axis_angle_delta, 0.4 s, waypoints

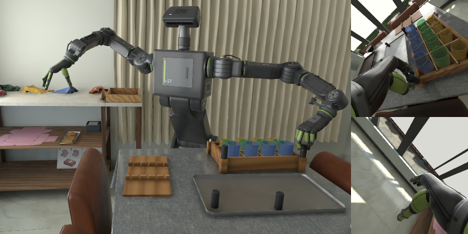R 354 -524 1008, 0 0 -100, 78 -63 0, 96, tips 15 -12 123, 21 106 124, 4 106 125, -13 107 122, -28 104 102. L 243 612 854, -1 -3 -100, -65 76 -1, 18, tips 14 -27 124, 24 -61 126, 5 -59 125, -10 -43 56, -22 -41 51. Base. Camera 1437 520 1219, -91 -35 -24, -37 93 4

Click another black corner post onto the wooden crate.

right position: 0.0 0.0 0.0; thumb: 0.0 0.0 0.0
left position: 1.5 -0.3 3.2; rotation: 0.04 0.02 1.00 3.6; gripper: 4.0; thumb: 0.1 0.7 0.0; index: 0.0 -1.4 -0.1; middle: 0.0 -1.4 0.1; ring: 0.0 0.2 0.6; little: 0.1 0.2 0.3
base: 0.0 0.0 0.0
